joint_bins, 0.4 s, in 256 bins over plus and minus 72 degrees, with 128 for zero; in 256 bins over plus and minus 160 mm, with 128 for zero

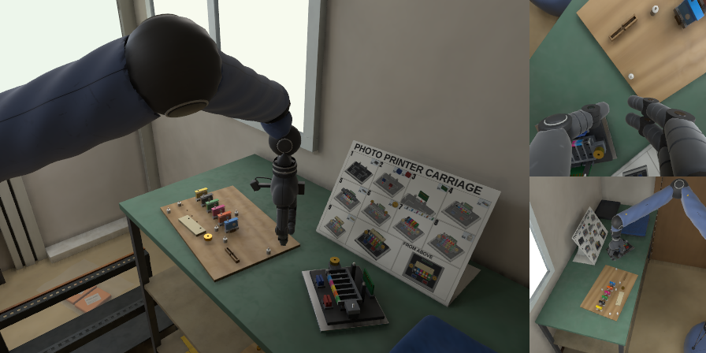R joints 51 132 -84 95 -63 21 96, 59 -998 107, -2 -1 -100, 82 -58 -1, 27, tips 0 -25 176, 15 25 178, -15 24 178. Torso joints 626. Base. Camera -692 -567 736, 79 -39 -47, -45 -89 -1

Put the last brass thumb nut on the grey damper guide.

121 128 132 137 134 127 88 45 128 128 128 128 128 128 128 128 128 129 128 128 128
